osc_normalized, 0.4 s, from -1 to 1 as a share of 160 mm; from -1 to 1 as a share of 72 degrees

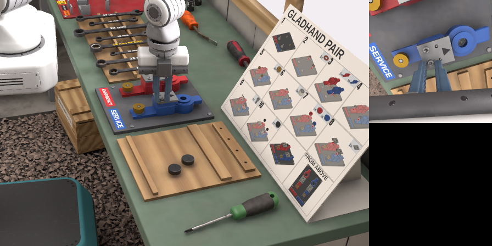R 408 -342 66, 1 0 -100, 100 -8 1, 14. Base. Camera 193 -1447 775, 20 80 -57, 98 -20 5

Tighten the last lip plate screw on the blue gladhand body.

[0.029, 0.014, -0.001, -0.002, 0.000, 0.717, 0.75, 0.000, 0.000, 0.000]
